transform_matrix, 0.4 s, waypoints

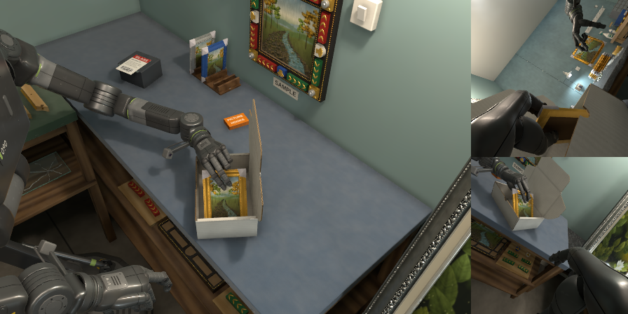R 351 -357 152, 10 4 -99, 90 42 11, 96, tips 15 -12 123, 24 106 124, 6 106 125, -10 40 66, -22 39 59. L 561 -27 98, 49 -69 -53, 7 64 -77, 4, tips 14 -35 124, 24 -53 125, 7 -54 125, -10 -43 56, -22 -41 51. Base. Camera 494 -769 928, 9 71 -70, 99 -13 0
right matrix: -0.427 0.899 0.100 0.351 0.904 0.425 0.043 -0.357 -0.003 0.109 -0.994 0.152; gripper: 0.096; thumb: 0.015 -0.012 0.123; index: 0.024 0.106 0.124; middle: 0.006 0.106 0.125; ring: -0.010 0.040 0.066; little: -0.022 0.039 0.059
left matrix: -0.868 0.069 0.492 0.561 -0.340 0.638 -0.691 -0.027 -0.362 -0.767 -0.530 0.098; gripper: 0.004; thumb: 0.014 -0.035 0.124; index: 0.024 -0.053 0.125; middle: 0.007 -0.054 0.125; ring: -0.010 -0.043 0.056; little: -0.022 -0.041 0.051
base: 0.000 0.000 0.000

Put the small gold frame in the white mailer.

right matrix: -0.427 0.899 0.101 0.351 0.904 0.424 0.043 -0.357 -0.004 0.110 -0.994 0.152; middle: 0.006 0.107 0.125; little: -0.021 0.039 0.059
left matrix: -0.868 0.068 0.491 0.562 -0.343 0.632 -0.695 -0.027 -0.358 -0.772 -0.526 0.078; gripper: 0.000; thumb: 0.017 -0.055 0.116; index: 0.021 -0.043 0.122; middle: 0.005 -0.044 0.120; little: -0.021 -0.041 0.051
